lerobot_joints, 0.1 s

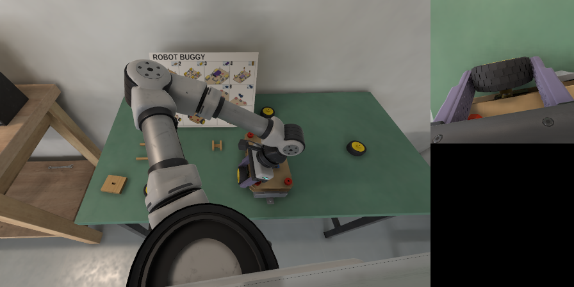R joints -20 100 108 132 89 94 -14, 511 -141 55, 6 43 -90, 99 -12 1, 63. Torso joints 653. Base. Head -7 54. Camera 242 -9 635, 58 -7 -81, -13 -99 0
{"j1.pos": -20.1, "j2.pos": 99.8, "j3.pos": 108.5, "j4.pos": 131.9, "j5.pos": 89.2, "j6.pos": 94.5, "j7.pos": -13.5, "grip.pos": 58, "t1.pos": 653.3, "forward.pos": 0.0, "left.pos": 0.0, "turn_left.pos": 0.0, "pan.pos": -7.4, "tilt.pos": 54.3}

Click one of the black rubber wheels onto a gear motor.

{"j1.pos": -19.4, "j2.pos": 99.7, "j3.pos": 108.4, "j4.pos": 131.4, "j5.pos": 89.0, "j6.pos": 94.6, "j7.pos": -13.8, "grip.pos": 49, "t1.pos": 653.2, "forward.pos": 0.2, "left.pos": 0.1, "turn_left.pos": 0.0, "pan.pos": -7.3, "tilt.pos": 54.3}
